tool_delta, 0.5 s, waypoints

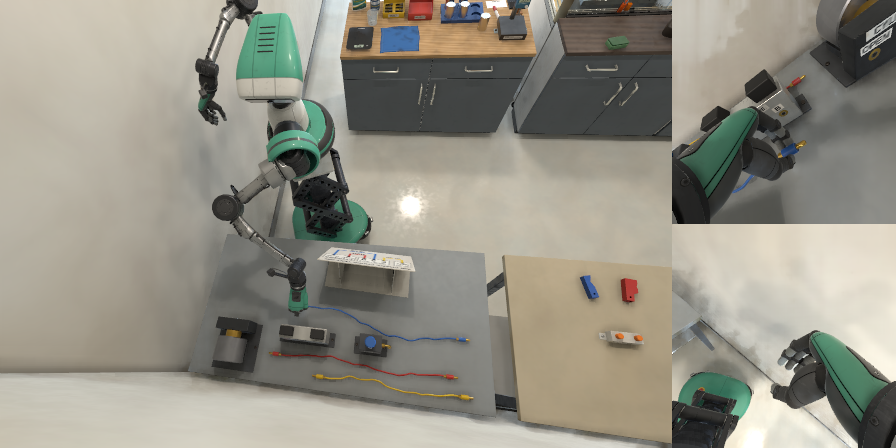R -595 942 947, 27 96 -8, -96 27 -7, 29, tips 15 25 124, 21 69 126, 4 69 125, -12 70 122, -28 72 109. L -304 1284 244, -6 100 3, 10 -2 99, 11, tips 15 -33 124, 23 -58 126, 6 -59 125, -10 -43 56, -22 -42 51. Base. Camera 1355, -10 90 42, 99 11 0

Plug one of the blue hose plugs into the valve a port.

R500500500500500500499t500500500i500500500m500499500r500501500l500500500 L490501504500506458489t501489497i499507498m500505498r500500500l501501500 B500500500
